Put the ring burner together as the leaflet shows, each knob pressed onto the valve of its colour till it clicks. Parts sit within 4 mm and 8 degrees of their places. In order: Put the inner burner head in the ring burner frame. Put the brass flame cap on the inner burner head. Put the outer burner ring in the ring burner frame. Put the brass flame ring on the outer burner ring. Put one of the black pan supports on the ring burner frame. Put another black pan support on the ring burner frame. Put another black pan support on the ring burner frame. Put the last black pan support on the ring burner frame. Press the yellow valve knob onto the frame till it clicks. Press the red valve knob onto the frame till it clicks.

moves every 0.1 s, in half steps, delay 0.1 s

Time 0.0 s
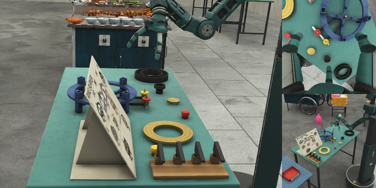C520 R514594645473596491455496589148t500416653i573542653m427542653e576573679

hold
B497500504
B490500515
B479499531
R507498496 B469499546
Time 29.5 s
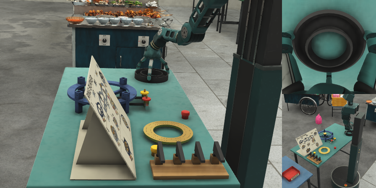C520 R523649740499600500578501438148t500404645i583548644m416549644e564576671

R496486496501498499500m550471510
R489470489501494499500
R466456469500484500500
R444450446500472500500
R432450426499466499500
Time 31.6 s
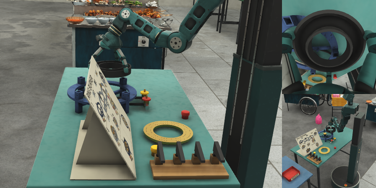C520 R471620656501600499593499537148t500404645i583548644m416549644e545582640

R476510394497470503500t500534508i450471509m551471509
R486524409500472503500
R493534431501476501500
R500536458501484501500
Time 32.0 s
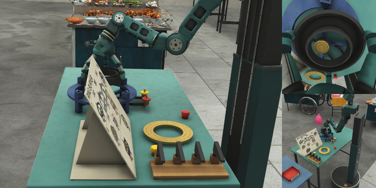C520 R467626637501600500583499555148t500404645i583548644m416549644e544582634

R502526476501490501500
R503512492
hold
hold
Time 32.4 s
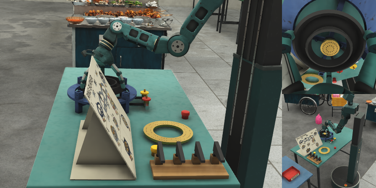C520 R467630634501600500581499559148t500404645i583548644m416549644e545583632

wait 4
R503492500
hold
hold
hold
R499506501500500503500
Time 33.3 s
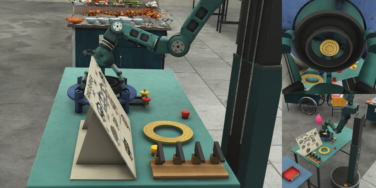C520 R467630634501600500581499559148t500404645i583548644m416549644e545583632

R499520504
R500526503
R501520501
R500514500
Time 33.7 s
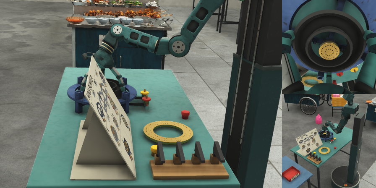C520 R467636635500600500581500559148t500404645i583548644m416549644e546583632

R501510499
R500506500
R501504499
hold
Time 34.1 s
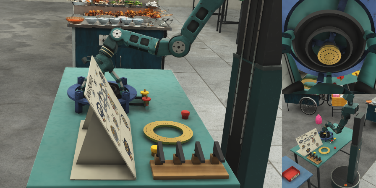C520 R467638634500600500581500559148t500404645i583548644m416549644e546583632

hold
hold
R501500501t500517506i475486509m526485510
Rt500499500i500500501m500500501
Rt500499499i501500499m499500499
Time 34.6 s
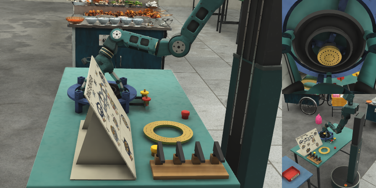C520 R466639634500600500581500559148t500403644i584549644m415549643e546583633

R503498500t500499499i501501499m499501499
Rt500499499i501501499m499500499
Rt500498499i502501499m498501499
Rt500491493i508504495m493504496
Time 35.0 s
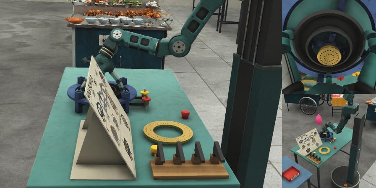C520 R467639635499600500581500559148t500401642i586550642m413550642e546583632

Rt500493495i507504496
R500500500t500496497i504502498m497502498
Ri499499500m501499500
Rt500501501
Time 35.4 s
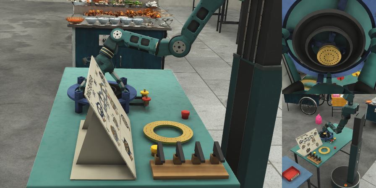C520 R467639635499600500581500559148t500395639i590552640m410552640e546583632

Rt500501501
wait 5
R499502499
hold
hold
hold
R501482501
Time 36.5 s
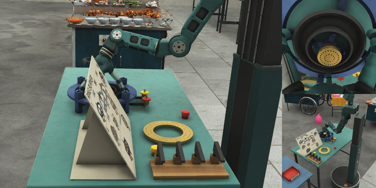C520 R466639634499600500581500559148t500395639i590552640m410552640e546583632

R508466500501496499500t500498498i503502498m497502498
R534456495504486496500t500496496i505503497m495503497
R564456485506476492500t500497497
R591462478510466487500
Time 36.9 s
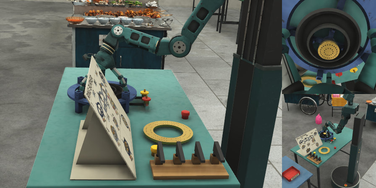C520 R471632634501600502577498564148t500393636i593554638m406554638e549585632

R605472472513460485500
R612480462514458483500
R611484452513460485500
R605490435513466487500
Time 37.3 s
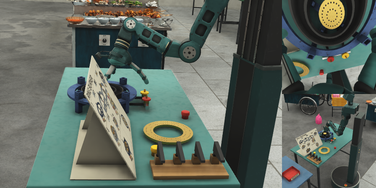C520 R495626626509599514553484583148t500392635i594554638m405555637e561589627

R597496421513470490500
R585504407509472492500
R574512399503472494500
R564520394497472497500
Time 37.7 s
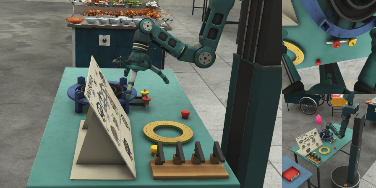C520 R511626611510597522536476590148t500392635i594554638m405555637e573592623

R560526393493470499500
R556534397487468499500
R554542398483466500500
R551548404479468501500
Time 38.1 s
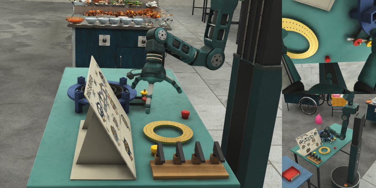C520 R523632589506598519515480597148t500392635i594554638m405555637e579592623

R550550411476470501500
R541544425477474503500
R533536439479478504500
R524526456483484503500
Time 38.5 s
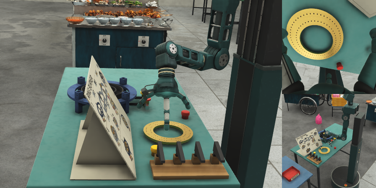C520 R533642570501600505493495600148t500392635i594554638m405555637e583592625

R517518472490490501500
R509508486494496500500
R503502494
hold
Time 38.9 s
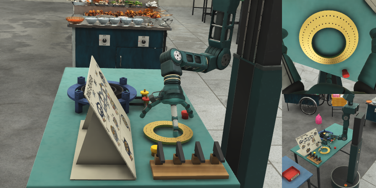C520 R535644566500600500488500599148t500392635i594554638m405555637e584592625

hold
R497512500
R494526497
R496534499
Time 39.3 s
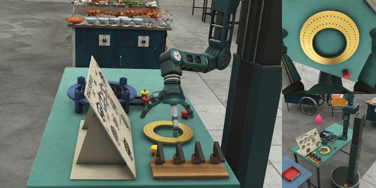C520 R535646566500600500488500599148t500392635i594554638m405555637e584592625

R497534500t500503503i497498502m503498502
R500526500t500509508i492495506m509495506
R500516500t500512510i489494508m511493508
Rt500511508i490494507m510494507
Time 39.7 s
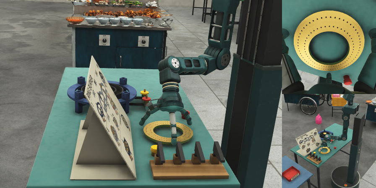C520 R535652566500600500488500599148t500397640i590552641m410552640e584592625

Rt500504502i493496505m507496505
Rt500500499m505497503
Rt500506502i486492507m513492507
Rt500514506i477487510m522487510
Rt500516506i474485510m525485510
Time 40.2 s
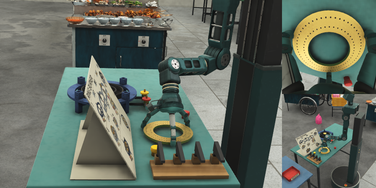C520 R535652566500600500488500599148t500404645i584549644m415549644e584592625

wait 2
R500488503
R497470508500504500500
R484452527499514501500
R473440549499524501500
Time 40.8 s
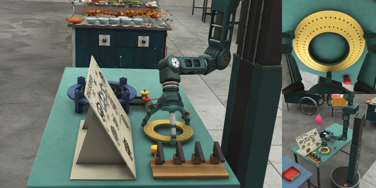C520 R534648567500600500490500600148t500404645i584549645m416549644e585592626

R464440569500532500500
R461444578500534500500
R459446580500534500500
R457442582501532501500
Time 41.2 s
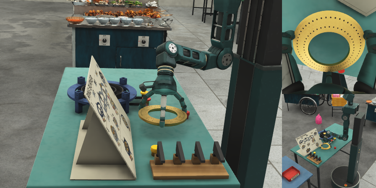C520 R526635584500600499515501599148t500404645i584549645m416549644e588592627

R456444580501532501500
R452448582501530501500
R444456580501528501500
R439464580503530500500
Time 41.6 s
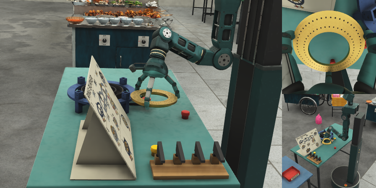C520 R516625600499600499536502593148t500404645i584549645m416549644e584592625

R432474579503530500500
R426482576503530500500
R420488573503528500500
R418492567500528500500
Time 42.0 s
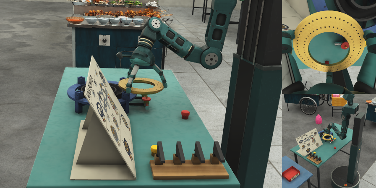C520 R502622616500600500555500583148t500405645i584549645m416549644e572592626

R411496560500528500500t500515506
R408502552501528501500
R404508545501526501500
R406514539500524503500
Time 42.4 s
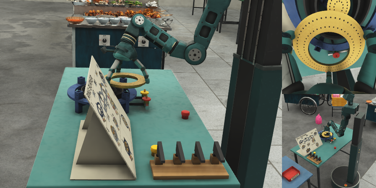C520 R485622627500600500569500572148t500404645i584549645m416549644e556588630

R418520531500522503500
R435524525501518501500
R456520518501514501500
R473514513501510501500
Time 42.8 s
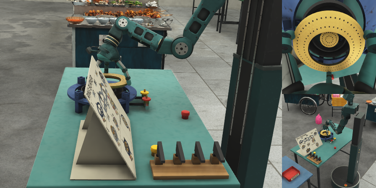C520 R469628634500600500580500560148t500404645i584549645m416549644e546583633

R489508506
hold
hold
R501496499
